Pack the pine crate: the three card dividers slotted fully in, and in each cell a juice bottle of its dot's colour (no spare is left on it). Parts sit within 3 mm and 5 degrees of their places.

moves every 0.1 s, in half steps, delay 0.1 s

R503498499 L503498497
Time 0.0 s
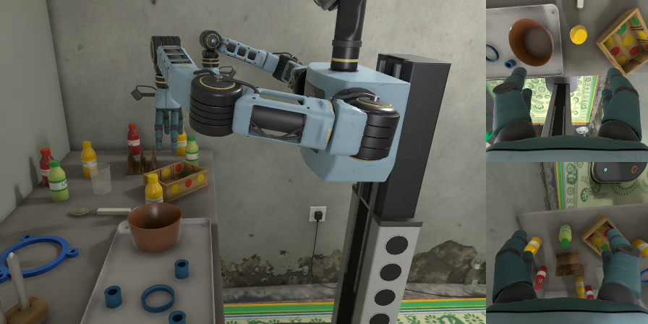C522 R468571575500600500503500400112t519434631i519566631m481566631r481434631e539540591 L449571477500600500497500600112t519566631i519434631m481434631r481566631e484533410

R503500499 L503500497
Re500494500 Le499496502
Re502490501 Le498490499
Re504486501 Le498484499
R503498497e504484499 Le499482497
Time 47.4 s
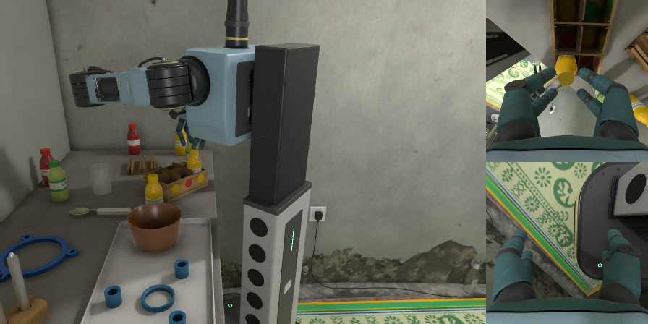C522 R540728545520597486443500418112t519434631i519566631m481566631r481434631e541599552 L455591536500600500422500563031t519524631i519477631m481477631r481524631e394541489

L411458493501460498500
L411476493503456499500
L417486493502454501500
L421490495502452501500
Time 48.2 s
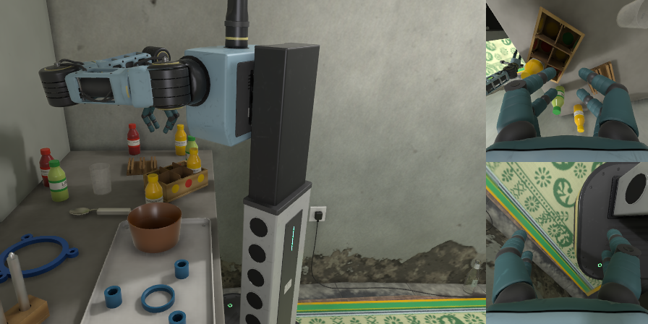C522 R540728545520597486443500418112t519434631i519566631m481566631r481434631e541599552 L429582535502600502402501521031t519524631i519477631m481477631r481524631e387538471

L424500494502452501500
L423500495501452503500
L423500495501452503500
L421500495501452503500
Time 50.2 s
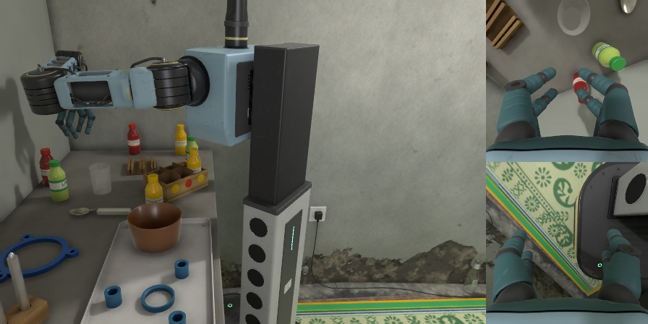C522 R540728545520597486443500418112t519434631i519566631m481566631r481434631e541599552 L361587532494600502465500406031t519524631i519477631m481477631r481524631e385539457

L423514495501454503500
L422516497501456504500
L425518496501462504500
L429520498501470504500
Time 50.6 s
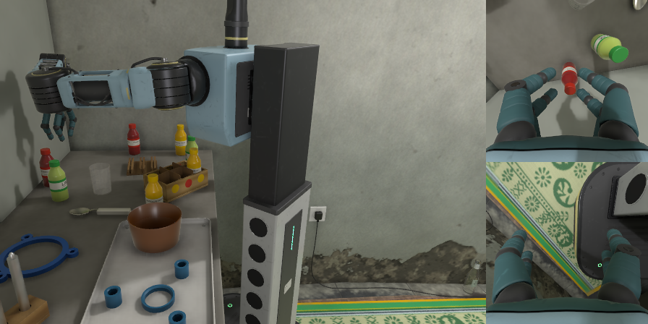C522 R540728545520597486443500418112t519434631i519566631m481566631r481434631e541599552 L348590531493600501492500400031t519524631i519477631m481477631r481524631e385539462

L439524497501480503500
L452526497501488503500
L471520498
hold
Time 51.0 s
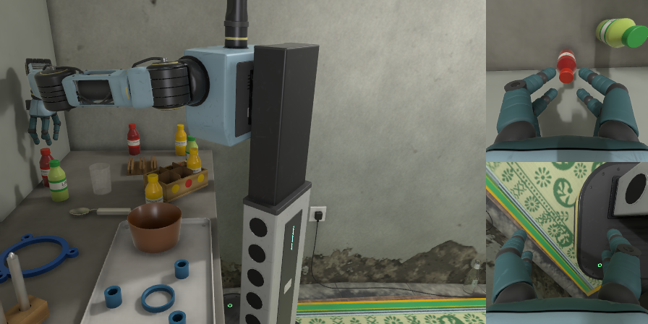C522 R540728545520597486443500418112t519434631i519566631m481566631r481434631e541599552 L336594530492600500506500400031t519524631i519477631m481477631r481524631e386540469

L498502499
hold
hold
hold
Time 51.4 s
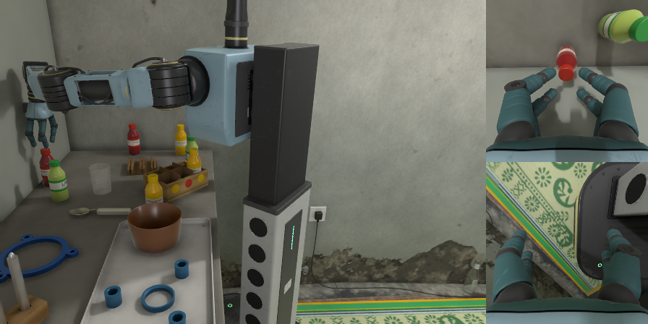C522 R540728545520597486443500418112t519434631i519566631m481566631r481434631e541599552 L334595530491600500507500400031t519524631i519477631m481477631r481524631e387540470

hold
hold
hold
L502496501
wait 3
L502520501t500496500i500504500m500505500r500496500
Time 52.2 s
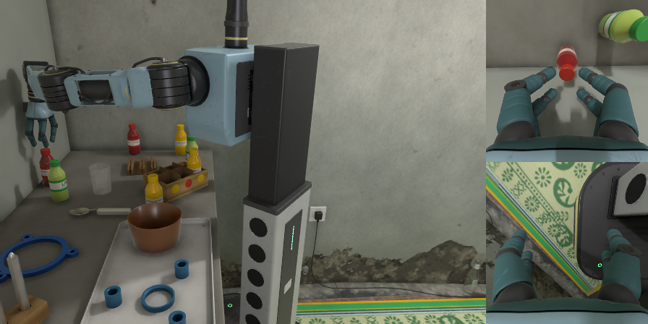C522 R540728545520597486443500418112t519434631i519566631m481566631r481434631e541599552 L334595531491600500507500400031t519524631i519477631m481477631r481524631e387540471

L502540501
L502554501t500496500r500496500
L500554500t500496500i500504500m500505500r500496500
L501542498t500496500i500504500m500505500r500496500
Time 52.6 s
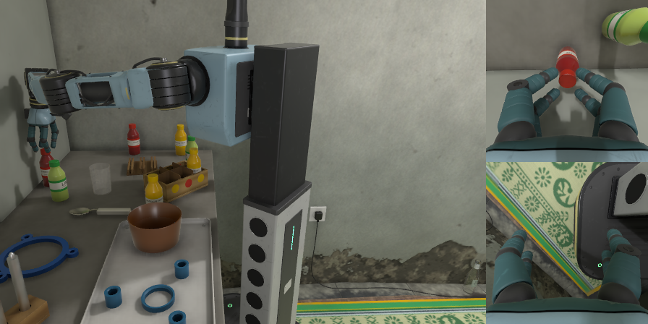C522 R540728545520597486443500418112t519434631i519566631m481566631r481434631e541599552 L334603531492600500507500400022t519519631i519481631m481482631r481520631e387543472

L501528498t500496500i500504500m500505500r500496500
Lt500496500i500504500m500505500r500496500
L503504499500500500500t500496500i500504500m500505500r500496500
Lt500496500i500504500m500505500r500496500
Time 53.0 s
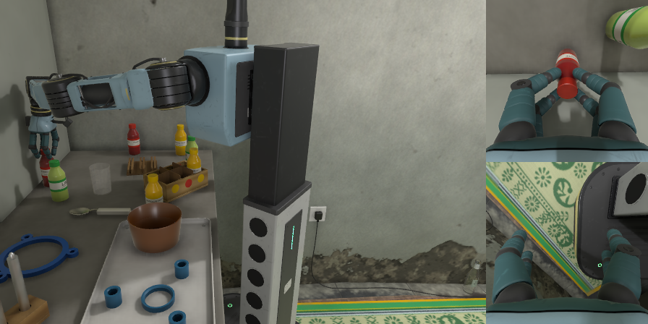C522 R540728545520597486443500418112t519434631i519566631m481566631r481434631e541599552 L334606531491600500507500400014t519515631i519485631m481487631r481516631e388545472

Lt500496500i500504500m500505500r500496500
Lt500496500i500504500m500505500r500496500
Lt500496500i500504500m500505500r500496500
Lt500501500i500504500m500500499r500496500
